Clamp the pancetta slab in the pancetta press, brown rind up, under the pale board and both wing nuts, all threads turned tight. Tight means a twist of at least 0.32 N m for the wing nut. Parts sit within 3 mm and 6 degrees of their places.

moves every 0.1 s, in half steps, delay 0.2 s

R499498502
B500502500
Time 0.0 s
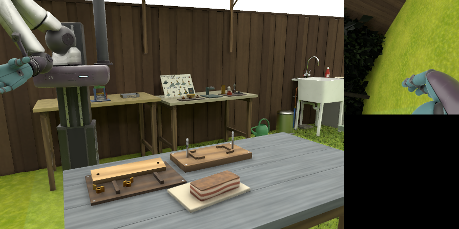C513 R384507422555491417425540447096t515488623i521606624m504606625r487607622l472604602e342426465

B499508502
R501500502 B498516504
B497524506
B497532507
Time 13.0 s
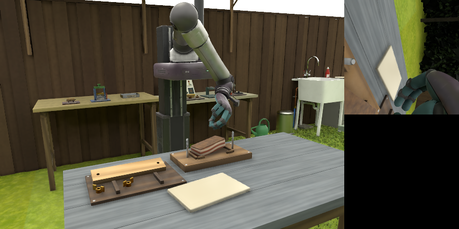C513 R534567490435571472540500408005t517541619i523560623m506561622r490542556l478542551e507467488

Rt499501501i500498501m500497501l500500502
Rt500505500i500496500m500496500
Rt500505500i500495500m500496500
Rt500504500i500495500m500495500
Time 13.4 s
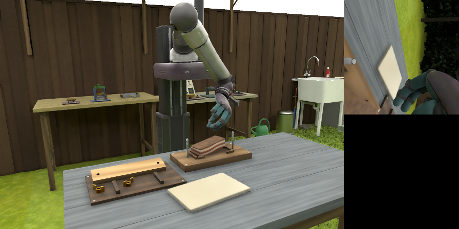C513 R534567490435571472540500408014t515533624i524562625m506562625r490540566l479539560e507467488

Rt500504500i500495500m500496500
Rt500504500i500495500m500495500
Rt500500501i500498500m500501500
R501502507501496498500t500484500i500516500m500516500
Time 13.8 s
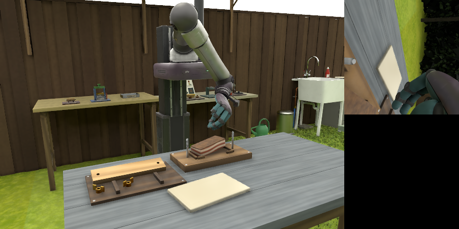C513 R534567490435571472540500408005t515537624i524557625m506557625r490540566l478539560e507467488

R506508515502490497500t500471500i501524500m500528500
R507512520502486497500t500468499i500529500m500531500
R509514521502484497500i500523500
R509514521503484495500
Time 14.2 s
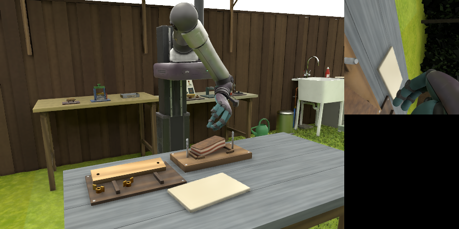C513 R535568492437572470543500410040t515519625i524573626m506576626r490540566l478539560e508467488

R511514522503484495500t500496500
R508516523503484495500
R508516523503484495500
R509514521503484495500
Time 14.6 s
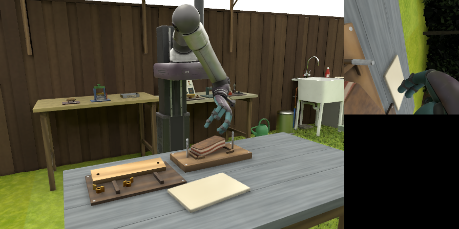C513 R537571495442574465552501415073t515503624i524591626m506591625r490540566l478539560e510469487

R509514521503484495500
R509514521503484495500
R509514521503484495500e501516498
R506510515e500516500
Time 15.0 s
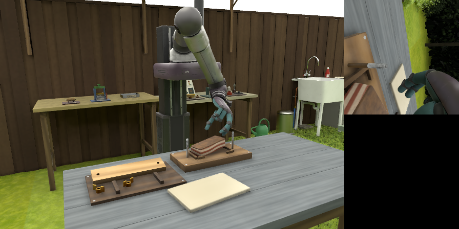C513 R539574498448576461560500420073t515503624i524591626m506591625r490540566l478539560e512471487

R501506510501494498500e500510500
hold
hold
hold
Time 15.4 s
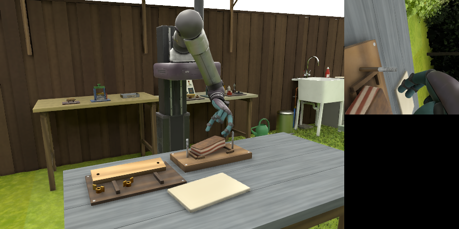C513 R540576501452578459565500424073t515503624i524591626m506591625r490540566l478539560e512473487

hold
hold
R498498499
R497498498
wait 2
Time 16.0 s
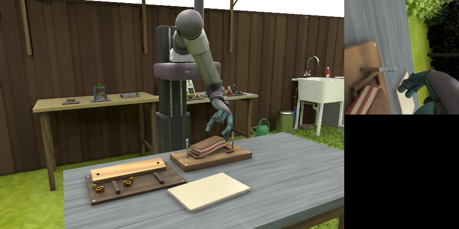C513 R540576500452578459565500424073t515503624i524591626m506591625r490540566l478539560e512473487

hold
R491512495499500502500
R483526490498502503500
R476538486
R473542483t500502500i500498500m500498500
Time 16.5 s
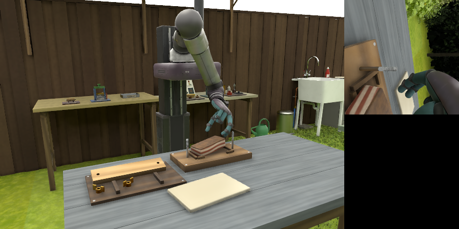C513 R539576500452577459565500424073t515503624i524591626m506591625r490540566l478539560e511473487

R471540482497500501500t500506500i499499500m500497500r500500499
R474536481t500505500i500497500m500495500r501500500
R478530486t500505500i500497500m500495500e488516498
R485522490500500500500t500504500m500495500e488514500
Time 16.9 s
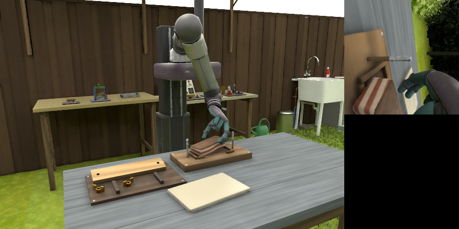C513 R535583497451576458565500424070t515505624i524590626m506589625r490540566l478539560e511477487

R491512495t500504500i500497500m500495500
Rt500504500i500497500m500495500r499500500
Rt500499500i500496500m500495500
Rt500499500i500496500m500495500
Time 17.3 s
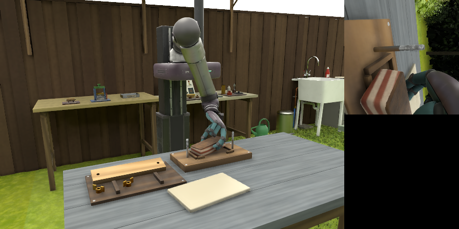C513 R532588494450576458565500424059t515510624i524586626m506582625r491540566l479539560e509480487

Ri500496500m500495500
Ri500496500m501500500
Ri500495500m500501500
Ri500495500
Ri500495500
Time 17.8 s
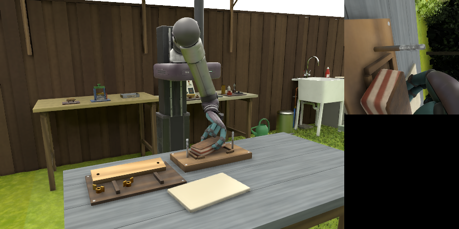C513 R532588494450576458565500424055t515509624i524580626m507578626r490540566l479539560e509479487

Rt500505500i500497499m500497499
Rt501514499i499493499m500493499r500500498l500501498
Rt501522497i499489498m500490497r500500497l501500497
Rt501524496i499488498m500489497l501501497
Rt501524496i499486497m500488497r500500497l501501497
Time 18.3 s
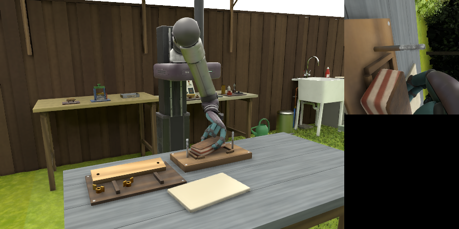C513 R532588494450576458565500424049t515512624i524576625m506577625r490540564l479539558e509480487

Rm499488497r500500497
Rl500500498
Rr500501497l500500498
hold
Rt502524496r500501497l500501498
hold
R500492500500504500500
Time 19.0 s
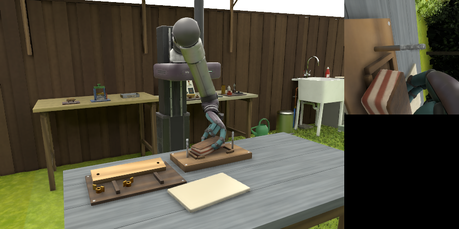C513 R532588494450576458565500424047t515513624i524575625m506575625r490541558l478541553e509480487

R502480497499508502500r500501499l500501498
R506474490496518503500
R510476485494528506500
R514482483493536508500t500524496r500501499e510512499
R514488483495538509500e510524499
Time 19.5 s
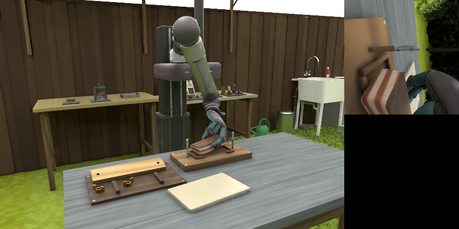C513 R532586494448575460561500421047t516513624i524575625m506575625r490542557l478542551e509478487

R510492485496530507500
hold
hold
hold
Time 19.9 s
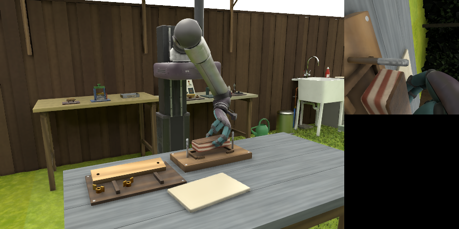C513 R534584491437572470543500410047t516513624i524575625m506575625r490543556l478542550e511481487

hold
R499510502
R498522499t499524496i499487498m500490498
R497526501
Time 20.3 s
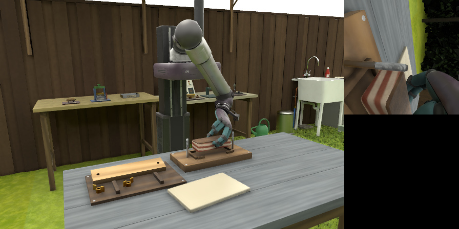C513 R534584490436571471541500409047t516513624i524575625m506575625r490543556l478542550e511482487

R497522501
R499516502
R499512502
hold
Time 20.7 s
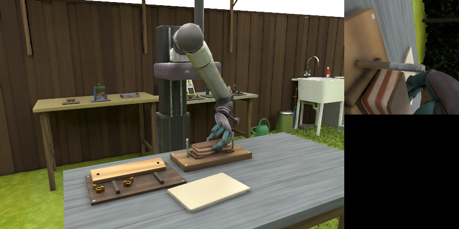C513 R534588490436571471541500409047t515513624i524575625m506575625r490543556l478542550e512484487

R499502502
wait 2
Rt500512499i499494499m500494499
Rt501500500i500501500m500500501
Rt500498500i500502500m500502500
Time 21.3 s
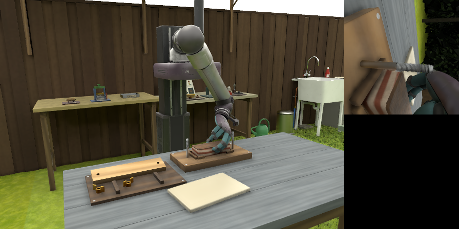C513 R534590490436571471541500409047t515513624i524575625m506575625r490543556l478542550e513486487

Rt500497500i500504500m500504500
Rt500492500i500512500m500512500r500499502l500499501
Rt500490500i500514500m500514500r500497503l501498505
Rt500494500i500509500m500509500r500498506l500499504
Rt500499500r500499504l501498504
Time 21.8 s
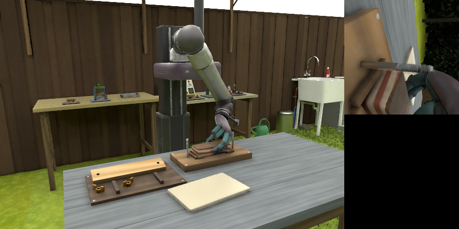C513 R534590490436571471541500409058t515508625i524581626m506581626r490542556l478542551e513486487

Rt500502500r500500503l501499504
Rr500500502l501499504
Rr500500502
Rr500500502l500500502
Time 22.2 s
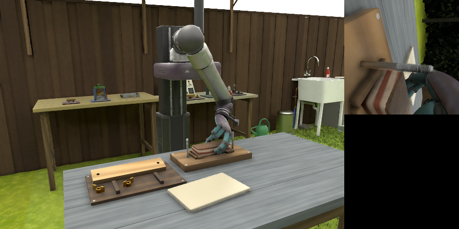C513 R534590490436571471541500409073t515502625i524590626m506590626r490540562l479539556e513486487

Rr500500502
Rr500500502
R499488502i499501500m500501500
R499466502
R497436501504500497500
R496406500507502495500e452412503
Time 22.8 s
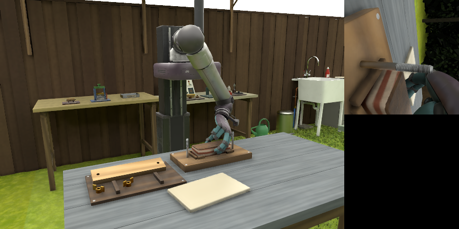C513 R534588490436571471541500409072t515503625i524590626m506590626r490540566l479539560e512484487

R478398490509502491500e421392511
R448408474513502489500e393378528
R419436457513502489500e379378540
R399464446512502491500e375398552
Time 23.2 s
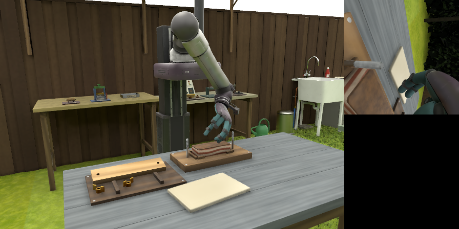C513 R534575490438574474540502408073t515503625i523591626m506591626r490540566l479539560e506472487

R391484442512500491500e382418560
R390494439511500492500e394430563
R388496438511502492500e404438566
R390498439510502490500
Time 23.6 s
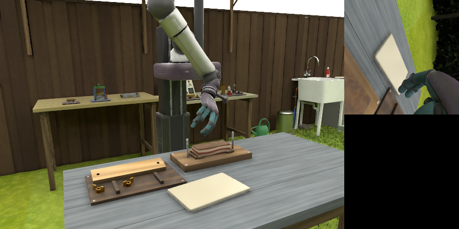C513 R518567481442579481540507408073t515503625i523591626m506591626r490540566l479539560e484453496

R389502441510502490500
R389508441510500490500e442470555
R392520443512500491500e450490541
R397534443512502491500e453512527
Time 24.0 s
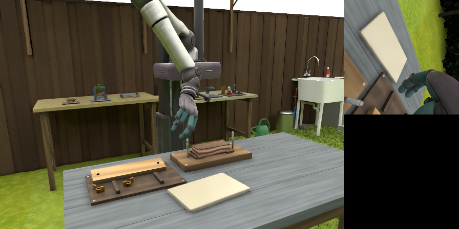C513 R498568470446583487539511409073t515503625i523591626m506591626r490540566l479539560e469443507

R404548447512502491500
R413560451510502490500
R426558461509500491500
R445548472506500494500
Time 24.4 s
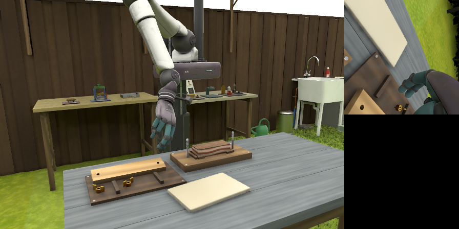C513 R480573460451587494539516409073t515503625i523591626m506591626r490540566l479539560e461444512

R466530483504500497500
R484514491
R496504500
hold
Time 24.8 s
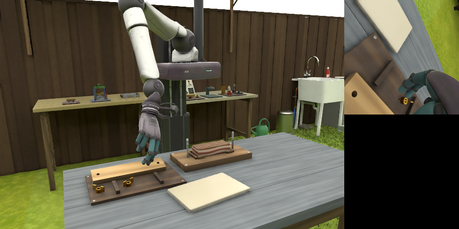C513 R468583454455589499540519410073t515503625i523591626m506591626r490540566l479539560e458451511

hold
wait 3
R503498502
hold
hold
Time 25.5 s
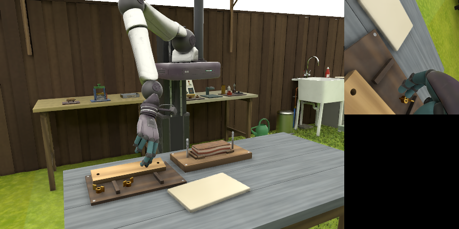C513 R468583453455589499540519410073t515503625i523591626m506591626r490540566l479539560e458451511

hold
R486512501502500497500
R469530499501502494500t500499500i500501500
R457544499t501507500i500497500m500497499l500500499
R456548501t500504500i500496500m500496500l501500500e464554512
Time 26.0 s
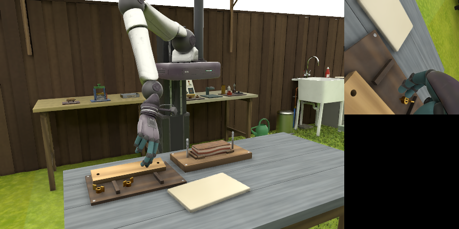C513 R468584453455589499540519410073t515503625i523591626m506591626r490540566l479539560e458451511

R463540500t500504500m500495500l501500500e468548512
R473530503500500500500t500503500i500496500m500495500l500500501
R485516503i500496500m500495500
Rt500503500i500496500m500495500
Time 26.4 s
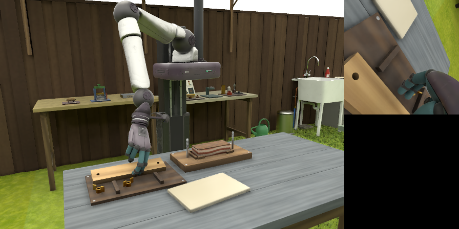C513 R460593453457590500539518410064t515507625i523587626m506586625r490540566l479539559e451461513

Rt500504500i501496500m500495500
Ri501496500m500498500
Rt500499500i501495500m500500499
Ri500495500
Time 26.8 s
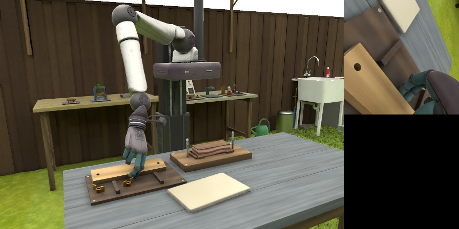C513 R459594453457590500539518410056t515511625i524582625m506582626r490540566l479539560e450462513

Rt500500499i500499500m500499500
Rt501512499i499496500m500494500r500500499l500500498
Rt501523497i499490499m500489498r500500497l501500497
R501500503t502530495i499485498m499486497
Rt502528495r500500497l501501497
R503496504t502529494i499483497m499484496r500500497
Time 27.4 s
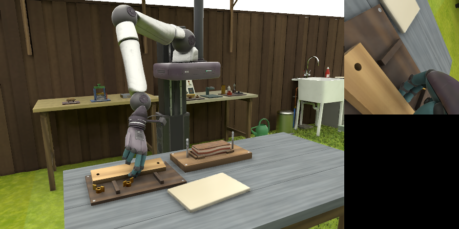C513 R459594453457590500539518410054t515512624i523580626m507581625r490540565l479539558e450462513

R510480508m500484496r500500497l500500498
R519458511498500499500r500500497l500500498
R538434519495500497500
R556418531493500496500r500501497l500501498e501434528
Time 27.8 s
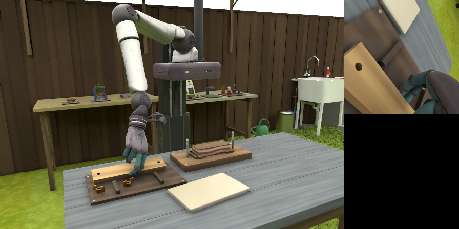C513 R460591453457590500540518410052t515513624i523579625m506580625r491540560l479540555e451459513

R570410539493500496500e506428531
R578410541492500498500e512428527
R583418544492500498500i499484498r499501499l500501498e517436523
R590426548493500496500e517448519
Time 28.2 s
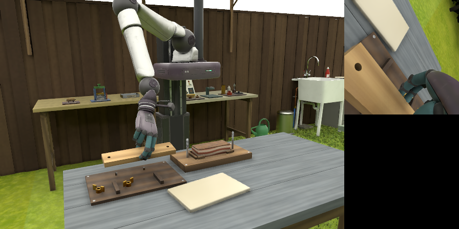C513 R469579458459591496540514409052t515512624i524579625m507580625r491541558l479541553e451450517

R597444552491500495500e516466509
R604460555491500495500r500501499e515486494
R610476557491500495500e517508477
R610488557493500496500e520526463
